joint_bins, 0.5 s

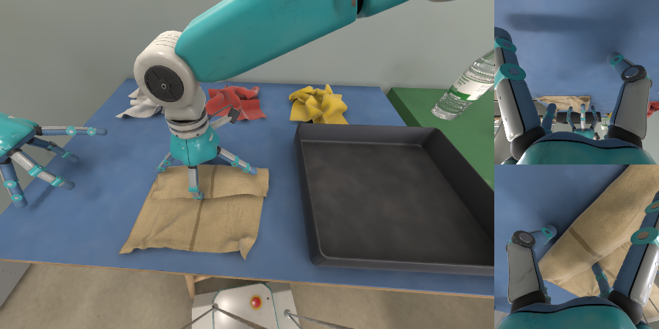R joints 72 3 -95 65 78 -65 -89, 389 43 21, -2 0 -100, -98 19 2, 80, tips 0 -46 123, 102 0 103, 0 47 123, -95 0 110. L joints 43 59 -68 83 -77 58 50, 423 302 45, -10 -45 -89, 83 46 -32, 110, tips 0 62 123, 96 0 109, 0 -61 123, -96 0 108. Torso joints 556. Base. Head -9 52. Camera 151 -11 343, 61 -9 -79, -15 -99 0

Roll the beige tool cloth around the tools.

126 127 127 125 128 129 126 161 128 128 128 128 128 128 128 128 128 128 128 128 128 128 128 128 128 128 128 223 128 128 128 128 128 128 128 128 128 128 128 128 128 128 128 128 128 128
